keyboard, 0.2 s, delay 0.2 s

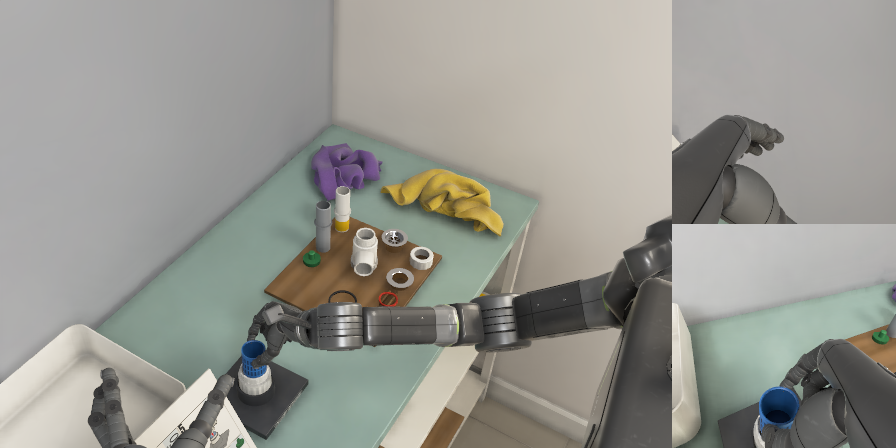R -122 1011 809, -54 83 -12, -25 -3 97, 23, tips 15 21 124, 15 73 125, 6 45 63, -10 43 56, -22 42 51. L -161 621 452, 2 -17 98, 100 1 -2, 96, tips 15 12 123, 21 -106 124, 4 -106 125, -13 -107 122, -28 -104 102. Base. Camera 1142, 1 66 75, 100 -2 0

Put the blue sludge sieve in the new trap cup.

R> f14 s1 x15
